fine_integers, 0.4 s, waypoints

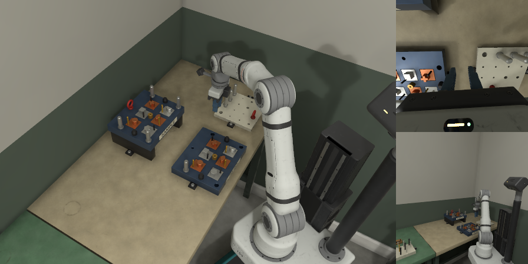R -103 -521 121, 0 0 -100, -89 -45 0, 27. Base. Camera 651 253 1142, -44 -51 -74, -79 61 4
-10338,-52123,12086,-26694,16495,-17,2698,0,0,0

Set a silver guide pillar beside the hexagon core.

-20936,-57614,10250,-26090,17456,4,2698,-9,-2,3
